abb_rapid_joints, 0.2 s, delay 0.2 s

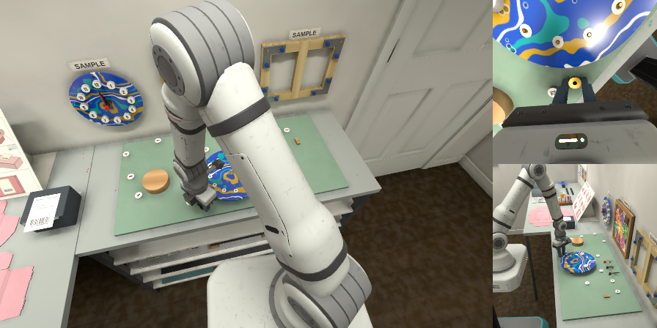R joints -37 36 129 0 15 -97, 380 240 27, 0 0 -100, -72 -70 0, 25. Torso joints 525. Base. Head -7 53. Camera -3 142 748, 59 -7 -80, -12 -99 0
MoveAbsJ [-36.9,35.8,128.9,-0.4,15.1,-96.9], vmax, fine, tool0;
g_MoveTo 24.9;
Set_torso [524.9];
Set_base [0.0,0.0,0.0];
Set_head [-6.8,53.3];

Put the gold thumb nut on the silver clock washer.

MoveAbsJ [-36.9,34.5,129.1,-0.3,16.2,-96.8], vmax, fine, tool0;
g_MoveTo 0.5;
Set_head [-6.7,53.2];
